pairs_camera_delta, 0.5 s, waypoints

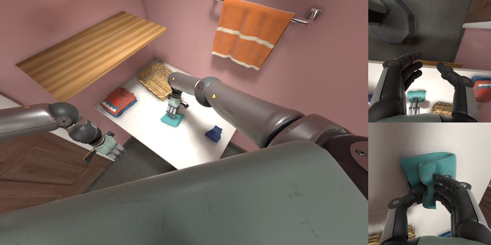R -71 -60 897, -16 70 70, -50 55 -67, 17, tips 0 -19 145, 23 16 147, 0 16 147, -23 14 146. L -338 138 643, 0 47 88, -84 -48 26, 30, tips 0 24 145, 23 -23 146, 0 -23 147, -23 -23 147. Base. Camera 797, 0 -48 -88

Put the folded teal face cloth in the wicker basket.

R: position x=+7 y=-20 z=-15 rotation rx=+5.8 ry=+3.3 rz=-1.9 grip=+6 thumb thumb_x=+0 thumb_y=-3 thumb_z=+1 index index_x=+0 index_y=+5 index_z=+0 middle middle_x=+0 middle_y=+3 middle_z=+0 ring ring_x=+0 ring_y=+5 ring_z=+0 | L: position x=+0 y=+0 z=+0 grip=+1 thumb thumb_x=+0 thumb_y=+0 thumb_z=+0 index index_x=+0 index_y=+1 index_z=+0 middle middle_x=+0 middle_y=+0 middle_z=+0 ring ring_x=+0 ring_y=+0 ring_z=+0 | base forward=+0 left=+0 turn_left=+0.0
